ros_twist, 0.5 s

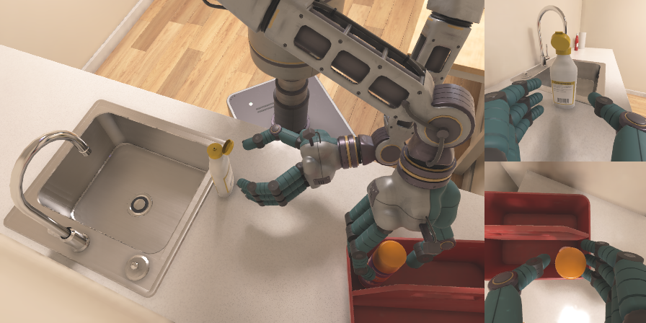R 925 -203 172, 31 -19 -93, -41 -91 5, 78, tips 0 -51 232, 37 48 234, 0 55 235, -37 47 234. L 569 -384 105, -36 -91 -22, -93 37 0, 109, tips 0 70 231, 37 -67 234, 0 -67 234, -37 -67 234. Camera 1039 -497 968, -49 10 -86, 35 93 -10

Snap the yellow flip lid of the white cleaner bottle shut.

right_twist: {linear: {x: 0.001, y: 0.001, z: 0.033}, angular: {x: 0.00, y: 0.00, z: 0.00}}
right_gripper: {position: 0.073}
right_thumb: {thumb_x: 0.000, thumb_y: 0.000, thumb_z: 0.000}
right_index: {index_x: 0.000, index_y: 0.000, index_z: 0.000}
right_middle: {middle_x: 0.000, middle_y: -0.009, middle_z: 0.001}
right_ring: {ring_x: 0.000, ring_y: 0.002, ring_z: 0.000}
left_twist: {linear: {x: -0.004, y: -0.014, z: -0.002}, angular: {x: 0.00, y: 0.00, z: 0.00}}
left_gripper: {position: 0.109}
left_thumb: {thumb_x: 0.000, thumb_y: 0.000, thumb_z: 0.000}
left_index: {index_x: 0.000, index_y: 0.000, index_z: 0.000}
left_middle: {middle_x: 0.000, middle_y: 0.000, middle_z: 0.000}
left_ring: {ring_x: 0.000, ring_y: 0.000, ring_z: 0.000}
